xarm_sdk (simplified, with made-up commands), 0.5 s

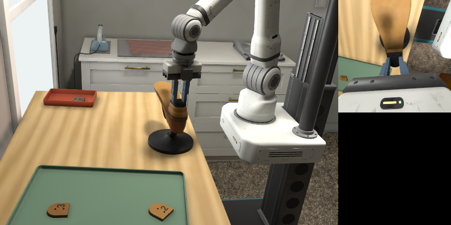R 409 191 186, 1 0 -100, -98 -22 -1, 23. Base. Camera 637 1257 653, -17 -89 -43, -99 15 7
arm.set_servo_cartesian([409.1, 191.3, 185.5, -179.2, -0.2, -77.4])
arm.set_gripper_position(180)
base.move(0.0, 0.0, 0.0)

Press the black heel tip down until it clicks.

arm.set_servo_cartesian([409.3, 191.3, 192.4, -179.5, -0.3, -77.4])
arm.set_gripper_position(489)
base.move(0.1, 0.0, 0.0)
